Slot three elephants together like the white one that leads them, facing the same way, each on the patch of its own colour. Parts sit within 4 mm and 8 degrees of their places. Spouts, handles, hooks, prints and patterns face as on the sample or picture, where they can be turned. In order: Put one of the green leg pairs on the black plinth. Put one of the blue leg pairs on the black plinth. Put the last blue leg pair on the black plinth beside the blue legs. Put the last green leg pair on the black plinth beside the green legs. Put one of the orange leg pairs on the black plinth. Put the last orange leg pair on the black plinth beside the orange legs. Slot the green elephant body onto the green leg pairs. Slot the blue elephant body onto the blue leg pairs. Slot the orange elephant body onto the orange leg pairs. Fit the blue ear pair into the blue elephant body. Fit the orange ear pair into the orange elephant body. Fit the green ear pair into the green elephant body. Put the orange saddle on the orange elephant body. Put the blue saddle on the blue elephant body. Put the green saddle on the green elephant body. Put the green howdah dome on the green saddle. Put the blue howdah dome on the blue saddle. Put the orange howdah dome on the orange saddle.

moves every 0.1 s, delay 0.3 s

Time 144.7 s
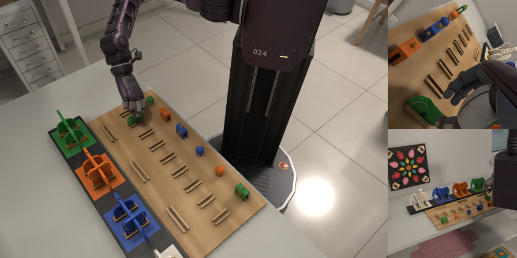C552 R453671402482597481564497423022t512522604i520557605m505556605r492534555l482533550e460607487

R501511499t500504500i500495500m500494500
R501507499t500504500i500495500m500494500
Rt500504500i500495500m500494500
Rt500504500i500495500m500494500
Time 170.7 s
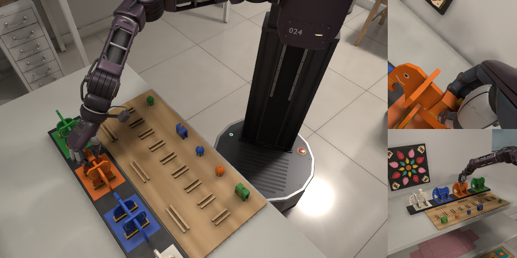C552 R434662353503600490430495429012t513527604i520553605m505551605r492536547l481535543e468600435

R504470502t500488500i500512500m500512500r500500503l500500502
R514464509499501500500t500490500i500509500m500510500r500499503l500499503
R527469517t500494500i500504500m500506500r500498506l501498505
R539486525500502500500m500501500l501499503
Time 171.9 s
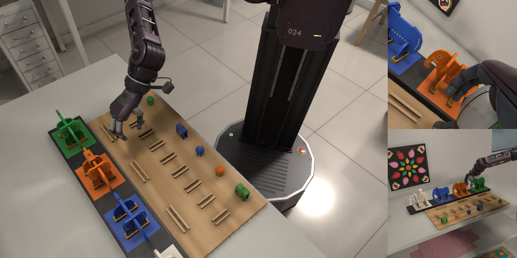C552 R463656372503599490426495433037t513515604i520563605m505564605r492534555l482533549e465598459

R544519528500502499500e499503499
R535519522
R524518514500501499500
R512513507
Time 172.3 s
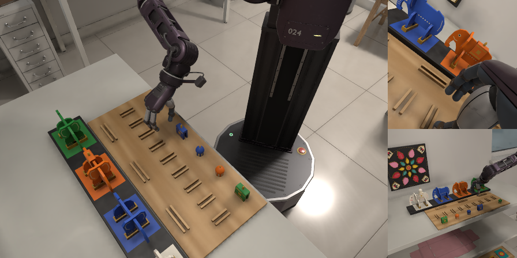C552 R482663385504599489424496436037t513515604i520563605m505564605r492534556l482533550e466600461

R505506502
hold
hold
hold
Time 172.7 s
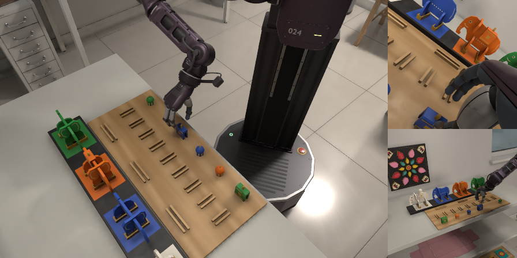C552 R490669390505599488423496437037t513515604i520563605m505564605r492534556l482533550e465601459

hold
hold
R500500499
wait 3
R501510500t500505501i500496501m500495500
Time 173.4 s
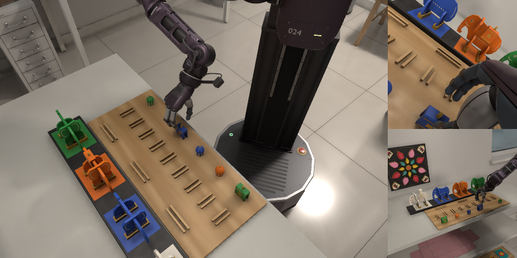C552 R490669390505599489423497437037t513515604i520563605m505564605r492534556l482533550e465601459

R501519499
R501524499t500504500i500495500m500495500
R501521499t500505500i500493500m500495500
R501515500500501500500t500505500i500494500m500495500
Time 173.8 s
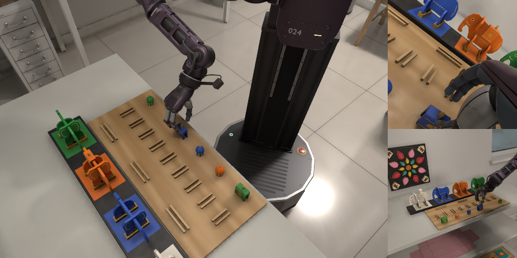C552 R490673390505599489423497437030t513518605i520561606m505560605r492534556l482533550e465602457

R501508500t500505500i500494500m500495500
R501503500t499505500i500493500m500495500
R501501500t499505500i500493500m500495500
Rt500500499i499499500
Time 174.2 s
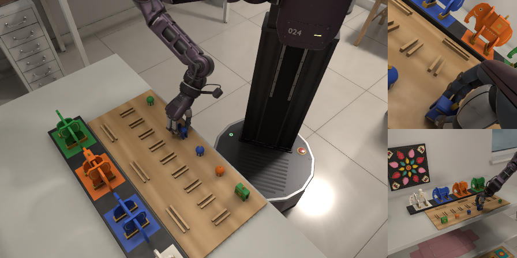C552 R490679390505599489422497437018t513523605i520553606m505554605r492534556l482533550e466605454

Rt501506498i499496498m500498498r500500499
Rt501512497i499494498m500496498r500500497l500500498
R501499500t501514497i499494498m500496498
R500492498l500500498
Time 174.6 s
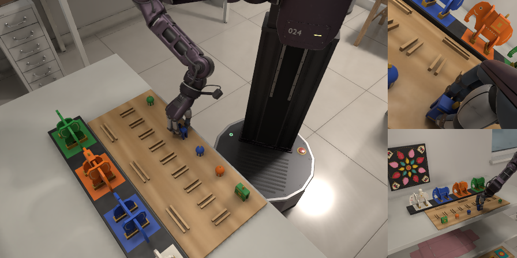C552 R490679390505599489422497437015t513523605i520551606m505551606r492534556l482533550e466605454

R498483494t501512497r500500498l500500498
R493476482i499493498r499500498
R488473470e499487490
R483474458r500500498l500501498
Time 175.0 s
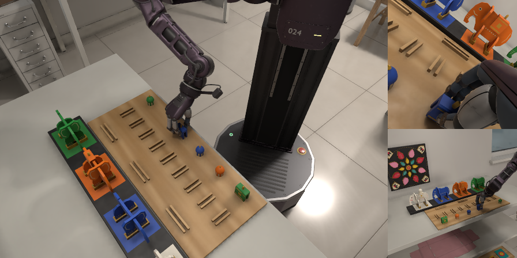C552 R489677389505599489422497437014t512525605i520551606m506552605r492534553l482533547e466604455

R480476452
R479479450
R479480451t502511497r500500498l500501498
R479480451e507488467
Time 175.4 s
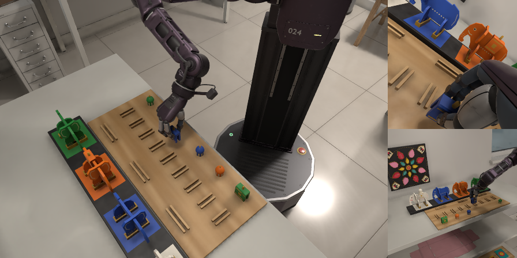C552 R483667375505599489422497437014t512525605i521551606m506552605r492534550l482534545e466599448

R480480451500499501500
R480480450r500501499
R480481451
R479481451499500501500
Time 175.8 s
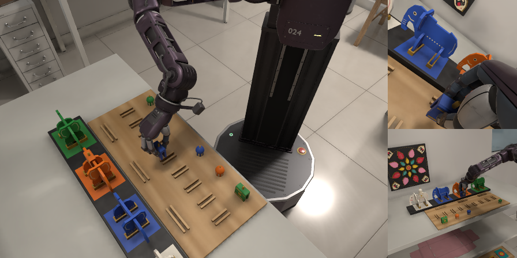C552 R475660355505599489422497437014t513525605i521551606m506552605r492534548l482535543e468595435

R479481451e518494461
R480483453r499501499
R482485456
R487495467
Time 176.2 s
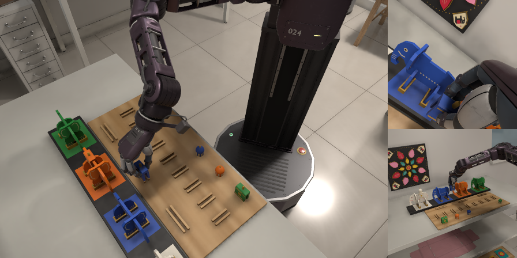C552 R467652335505599489423497436014t513525605i521551606m506552605r492535548l482535543e474593421

R491503478
R495506490
hold
hold
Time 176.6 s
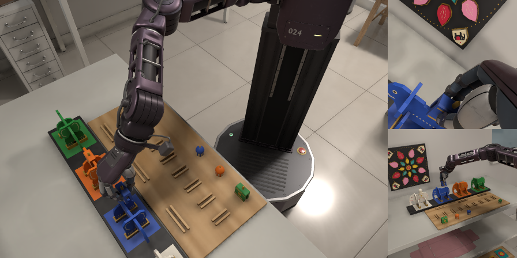C552 R461650321505599489423496436014t513525605i521551606m506552605r491536547l482535543e483594408

hold
hold
hold
hold
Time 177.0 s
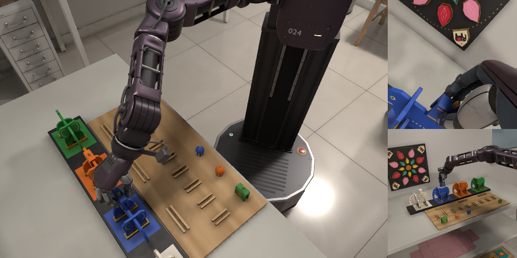C552 R460651320504599489423496437014t513525605i521551606m506552605r491536547l482535543e483595407

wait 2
R501503501501501499500
R501507500501502497500
R501509500
R501509500t503512496
R501510500501500500500
R501512501
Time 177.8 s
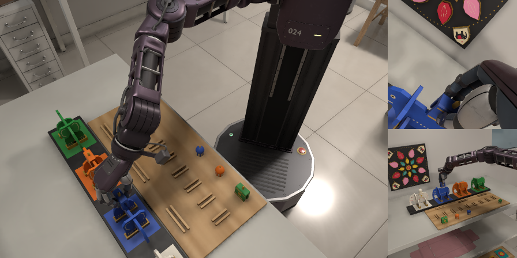C552 R460652320506599490422498438014t513525605i521551606m506552605r491536547l482535543e484597406

R501514501
R501513501500500500500
R501509501t501511497i498493497
hold
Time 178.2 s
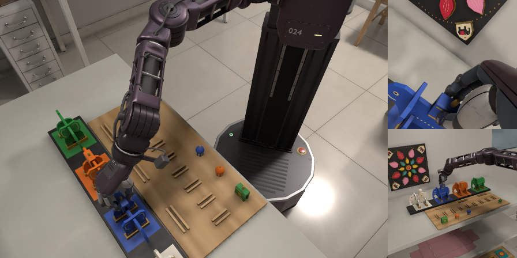C552 R460656320507599490422499438014t514525604i521551606m506552605r491536547l482535543e485599405

hold
hold
hold
Rt502520493i498488496m499491496r500500501
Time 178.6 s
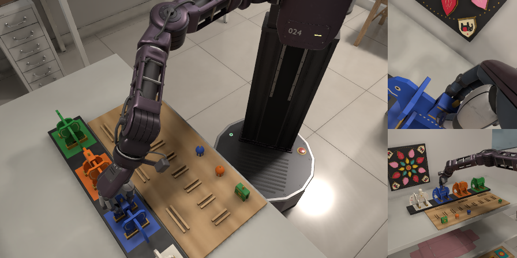C552 R460659320507599490422499438014t514525604i520551606m506552605r491536547l482535543e485600405

R501501501t504532484i497482492m499485492
R501504501t505538479i496479490m499482490
R501506502499501501500r500500499
R501507502
R501508502499501501500r500501499
R500509502500501501500
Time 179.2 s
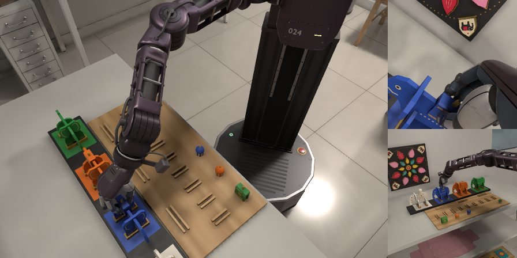C552 R460660320506599490421499438012t513527604i521551605m502551605r491536548l482535543e485600405

R500509501
R500507501
hold
hold
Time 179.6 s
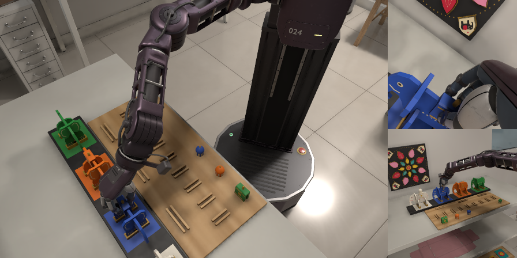C552 R460661320505599489421497439012t513527604i520551605m501551605r491536547l482535543e485601405

hold
R500505501
R500507501t504537480i496478490
R500510501
R499510501
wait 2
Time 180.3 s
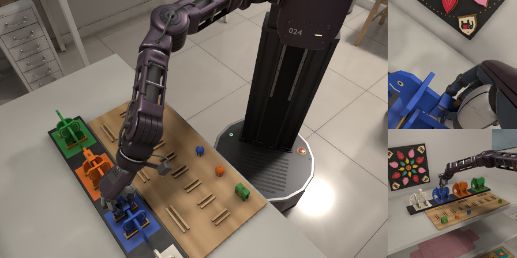C552 R460662320505599488421497439012t512527604i519551605m501551605r491536547l482535543e485602405

R500504501t503529487i498483493m503485493
R501500501t501511497i500494498m502495498e500494502
R501499501500500500500t500499500i500501500m500501500
R501497502t500497500i500503500m499503500
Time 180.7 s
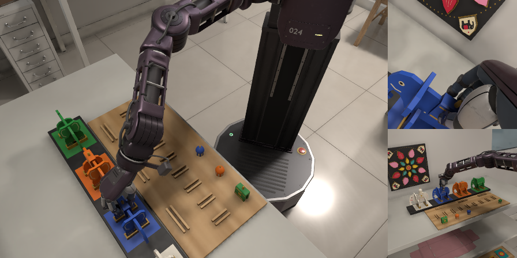C552 R460662320505599488421497439012t512527604i518551605m501551605r491536547l482535543e485602405

R502486502t500496500i500505500m498504500
R504472502t501488500i500513500m500513500r500498502l501498502
R515465504t501491500i501510500m502510500r500499502l500499502
R528469507m504506500r500498505l500499505
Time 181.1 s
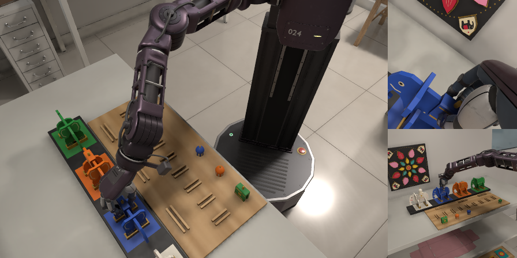C552 R460660320505599488421497439019t512523604i518554606m500554605r491536547l482535543e484600406

R541485511t500499500i501501500l500499504
R550500513m503500500l500500503e496491506
R554511514r500500502e499496502
R555514514501499500500l501500501e503497496
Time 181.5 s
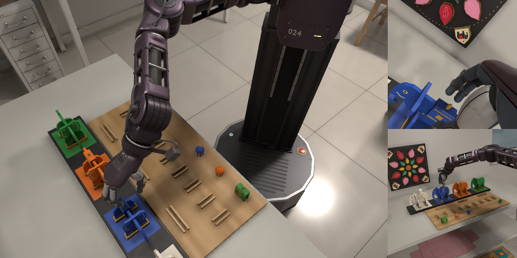C552 R469649323505599488421497439037t513514604i519564606m503564605r491534552l482533548e482593409

R556514514r500500502
R555514514r500500502
R555515514500499500500l500500501
R554514514e513504484
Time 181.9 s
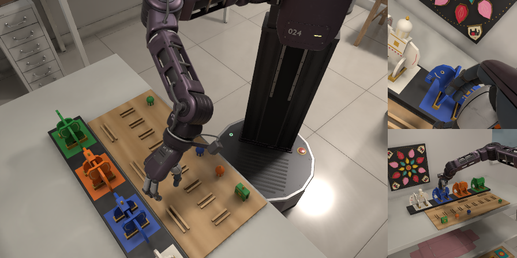C552 R490654328505599488421497438037t513515604i520564606m505564605r491534554l482533549e482591409

R554514514e519493480
R554514514e525487476
R552515514e530487474
R548516513e531492475
